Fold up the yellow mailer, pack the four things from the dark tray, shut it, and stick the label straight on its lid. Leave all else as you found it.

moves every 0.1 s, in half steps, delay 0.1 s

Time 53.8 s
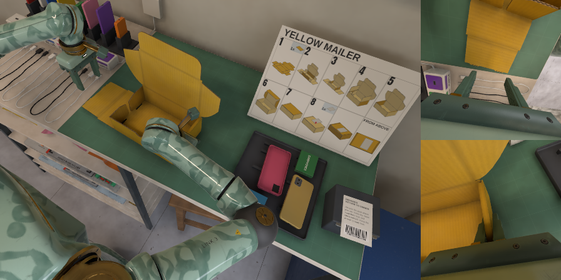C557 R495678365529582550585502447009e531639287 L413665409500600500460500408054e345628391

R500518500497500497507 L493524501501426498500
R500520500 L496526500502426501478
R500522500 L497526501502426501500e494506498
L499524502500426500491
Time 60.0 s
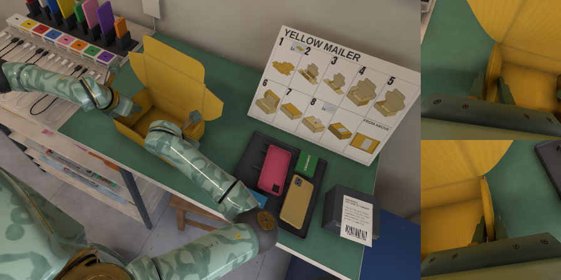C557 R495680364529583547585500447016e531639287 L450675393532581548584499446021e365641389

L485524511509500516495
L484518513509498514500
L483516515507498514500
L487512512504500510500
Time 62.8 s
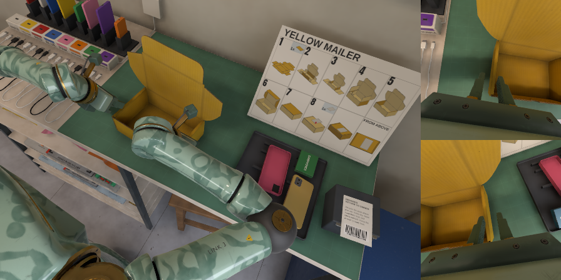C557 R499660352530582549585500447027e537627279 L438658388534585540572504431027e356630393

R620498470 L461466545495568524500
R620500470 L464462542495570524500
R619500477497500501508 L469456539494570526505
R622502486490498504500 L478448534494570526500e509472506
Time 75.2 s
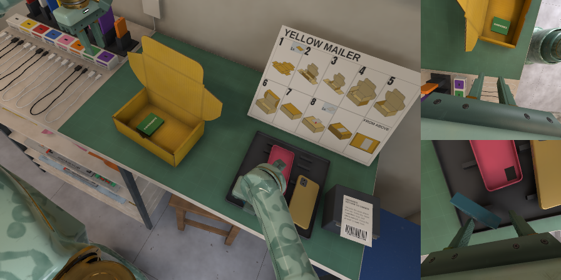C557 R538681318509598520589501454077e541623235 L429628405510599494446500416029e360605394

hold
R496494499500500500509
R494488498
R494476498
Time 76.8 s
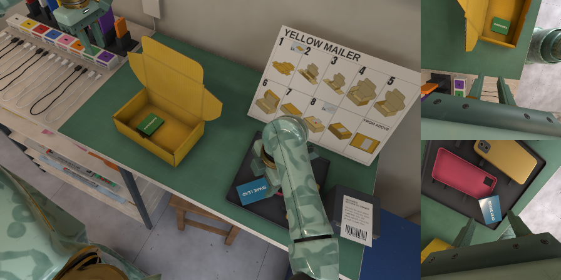C557 R542662325500600500531500405070e543616253 L429628405510599494446500416029e360605394

hold
hold
hold
R493518495509500493503
R490536492518500488496
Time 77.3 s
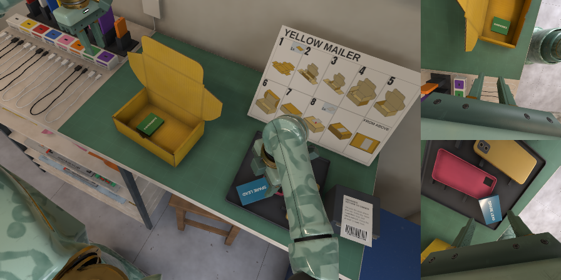C557 R542664325502600502531502405073e543617252 L429628405510599494447500416029e360605394

R489542489521502485500
R490540492521502485500
R493540497516500487500
R497538501512500492500
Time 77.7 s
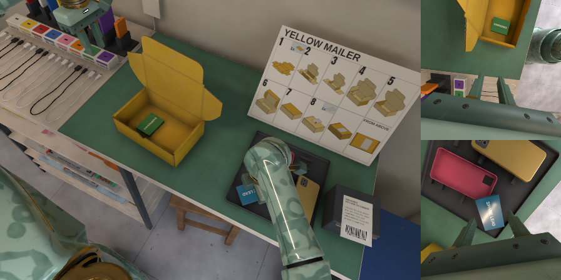C557 R540673324513598516531511406066e542621243 L429628405510599494446500416029e360605394

R501532503
R503524503
R501514503
hold
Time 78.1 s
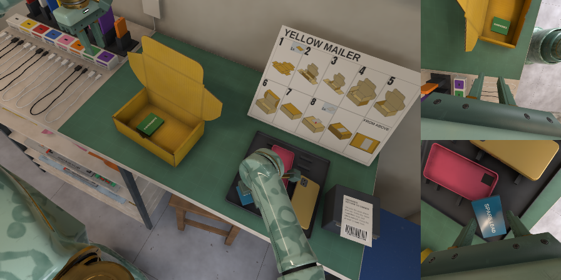C557 R540679325514597518531513406066e542623242 L429628405510599494447500416029e360605394

hold
hold
R501498498500500500476
hold
hold
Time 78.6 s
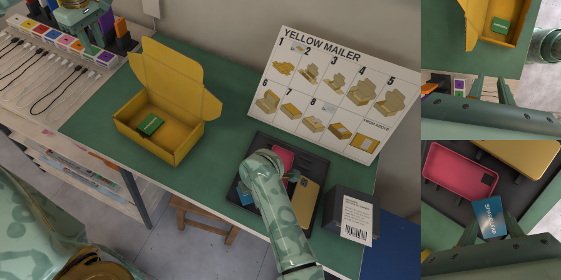C557 R541679324514597518531513406053e542623242 L429628405510599494447500416029e360605394

R498498499
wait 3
R495460502
R488424508500498500500
R471422519496486500500
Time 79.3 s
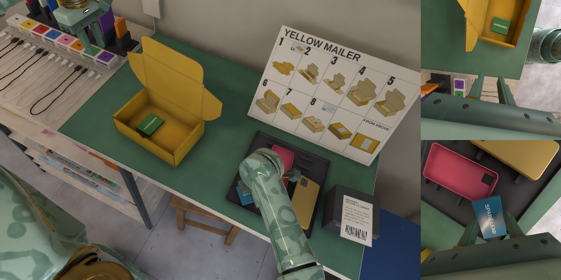C557 R540673325514597519531514406052e543621243 L429628405510599494446500416029e360605394

R453440531490472503500
R429458549488464504500
R408468564485460505500
R396474571485458505500
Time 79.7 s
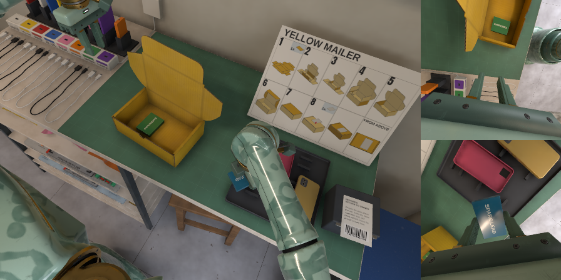C557 R528662333509599514549508413052e543618259 L429628405510599494447500416029e360605394

R393478574485458505500
R394486576487458506500
R396492577487460506500
R396494577490466504500
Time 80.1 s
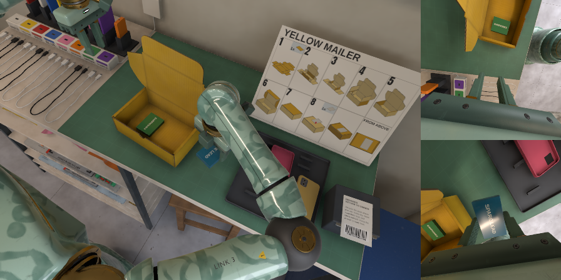C557 R506658349502600504574501432052e536614286 L429628405510599494447500416029e360604394

R397496575495476502500
R405500570499488502500e436502591
R420508561502496501500e441510571
R441528545e455522549
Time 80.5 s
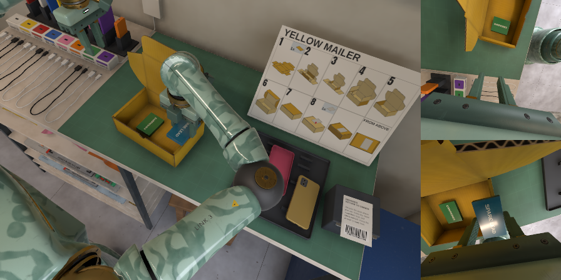C557 R485658364500600499583499444052e522614306 L429628405510599494447500416029e360605394

R460546529e469534529
R481562514e482548512
R494570504
R500570500
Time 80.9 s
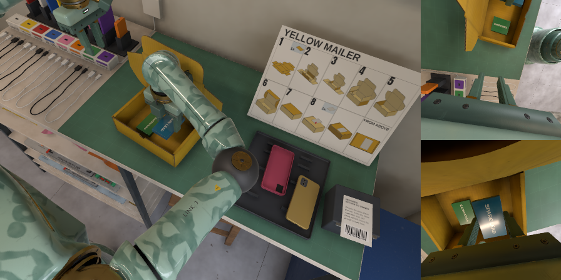C557 R478669370500600500583500444052e518622310 L429628405510599494446500416029e360604394

R501564498
R501542498500500500500
R501522498
R501512498
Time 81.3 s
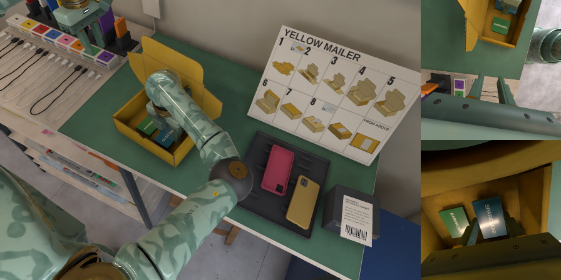C557 R478680370500600500583500444052e517629309 L429628405510599494447500416029e360604394

R501510498
hold
hold
R498498499500500500515
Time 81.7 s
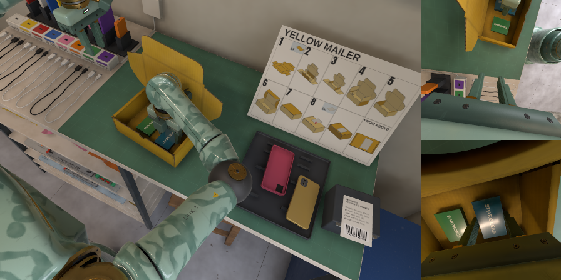C557 R478682370500600500583500444052e517630309 L429628405510599494447500416029e360605394

R498496499500500500511
hold
hold
R501498498
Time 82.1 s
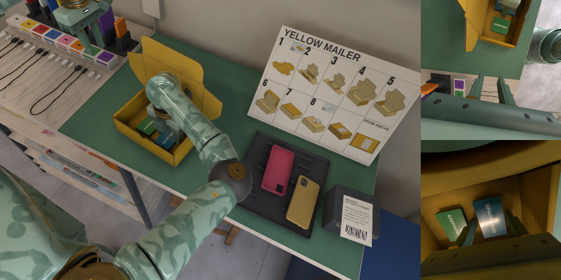C557 R478681370500600500583500444063e517629309 L429628405510599494447500416029e360605394

hold
hold
hold
R500448500
R500400500
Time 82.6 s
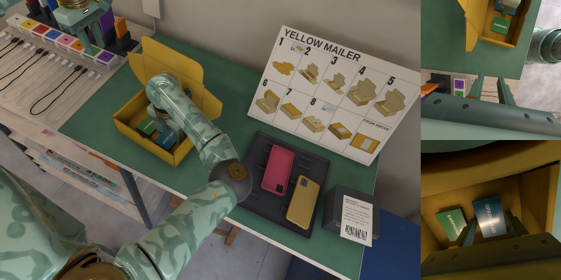C557 R478681370500600500583500444063e517627309 L429628405510599494447500416029e360605394

R507394494e510434502
R516418487
R536446475
R555468464
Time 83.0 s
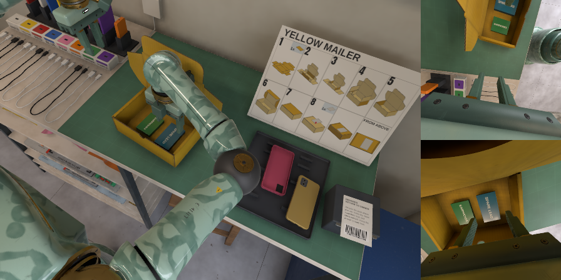C557 R480661368500600500583500444063e521615307 L429628405510599494447500416029e360605394

R577486447
R595498435500500500504
R605504430e560516410
R610504434497498501500e551518410
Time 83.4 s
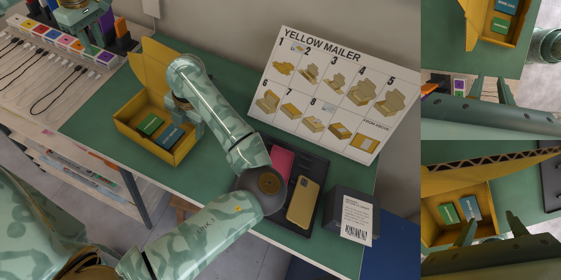C557 R498659357500600501583500444067e533616291 L429628405510599494446500416029e360605394

R614502442497496501500e539514419
R617502450498494499500
R619504451498494499500
R617506450498494499503
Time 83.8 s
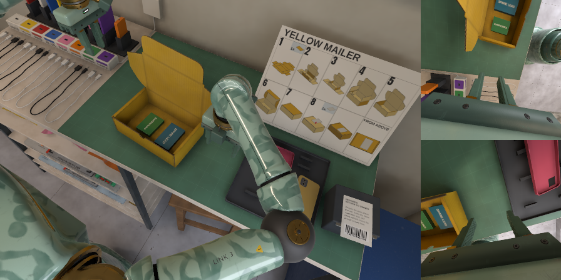C557 R522659345500600501585501447067e540618274 L429628405510599494447500416029e360605394

R615506445
R612508439499496497500
R611508439499494497500
R610510441500494500504
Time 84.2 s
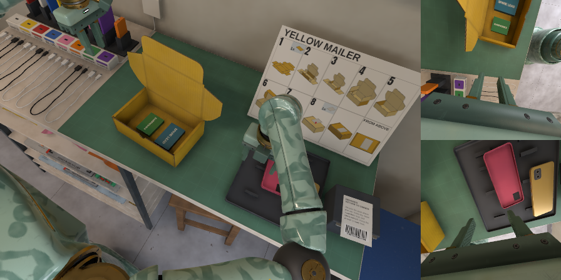C557 R546661333500600500587500451070e543620261 L429628405510599494446500416029e360605394

R609510442500494500500
R602508444
R583506454499496497500
R562506464
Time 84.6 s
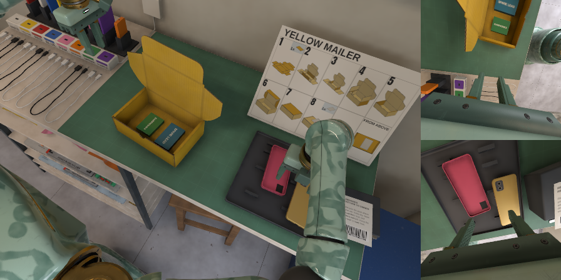C557 R569663321499600500589501454074e543621254 L429628405510599494447500416029e360605394

R533502483
hold
R500498500
R498498499500500500500
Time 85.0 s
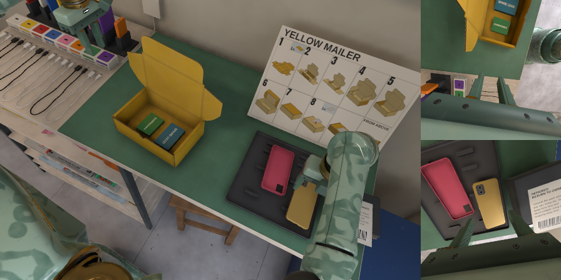C557 R575664318500600500589500455074e543621254 L429628405510599494447500416029e360605394

hold
hold
R475498542e497510535
R452498582500500500504
R442500597500494500500
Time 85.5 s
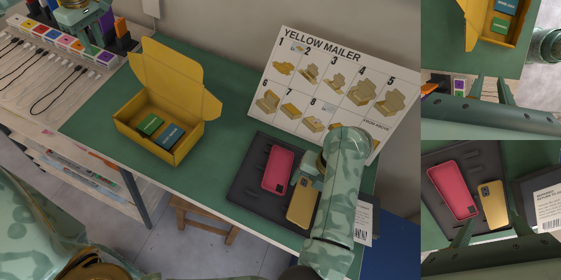C557 R570664327500600500589500455076e542622261 L429628405510599494447500416029e360604394

R447498589501488498506
R458498572501484498500
R468498552500484500500
R482498529
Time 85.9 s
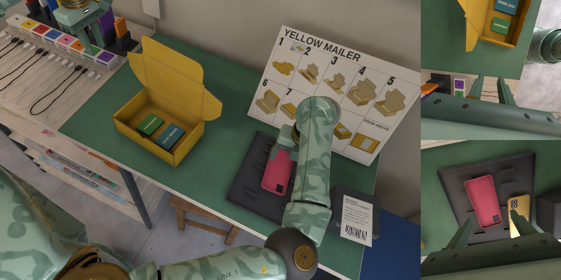C557 R561664342500600500593500464082e540623274 L429628405510599494446500416029e360605394

hold
hold
hold
hold
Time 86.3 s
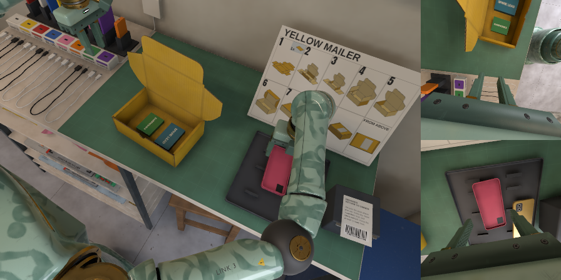C557 R560664344500600500594500465082e539623276 L429628405510599494446500416029e360605394

R502518501504500506505
R506536502508500512503
R508546501509500514500
R506544502509500514500
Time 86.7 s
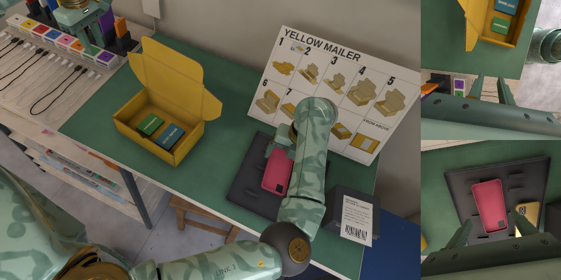C557 R562670344493600504593508465085e539626275 L429628405510599494447500416029e360605394

R503542503509502510500
R500540504506502507500
R497536501
R497526501
